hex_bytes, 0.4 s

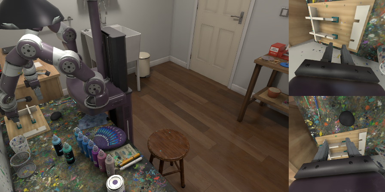R -653 669 1010, 1 100 1, 59 0 -80, 55. L -708 697 832, -29 89 36, 42 45 -79, 28. Base. Camera 829, 0 56 83, 100 0 0

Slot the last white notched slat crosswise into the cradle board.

6C0B55A708008008006957A89F56569A588C83BB3A800800800
